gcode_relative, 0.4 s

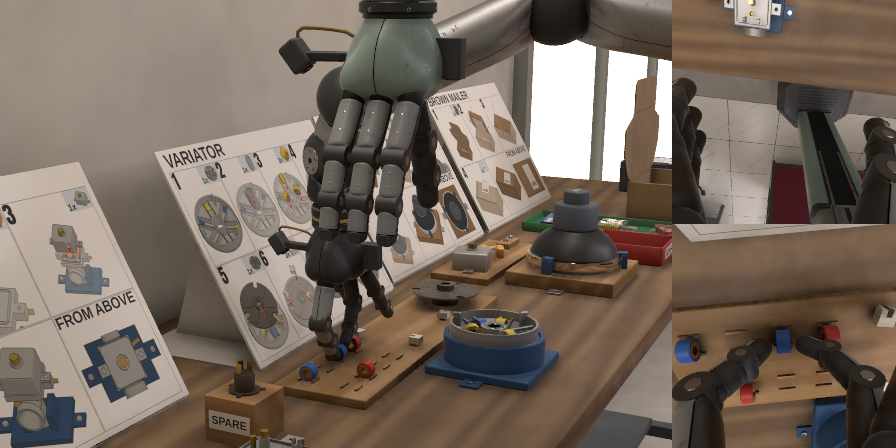R 635 -115 897, 1 -6 -100, -2 -100 6, 18, tips 0 -19 145, 23 101 131, 0 17 147, -23 101 131. L 414 255 1152, 0 0 -100, 0 -100 0, 126, tips 0 76 145, 23 -74 147, 0 -74 147, -23 -74 147. Base. Camera 110 1018 1309, 41 -89 -21, -91 -42 0

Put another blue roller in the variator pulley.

T1 G91 G1 X0.5 Y-0.8 Z0.6 A0.0 B0.0 C0.0 S9.2
T1 M100 (thumb) 0.0 4.1 0.1
T1 M100 (middle) 0.0 -5.4 0.0
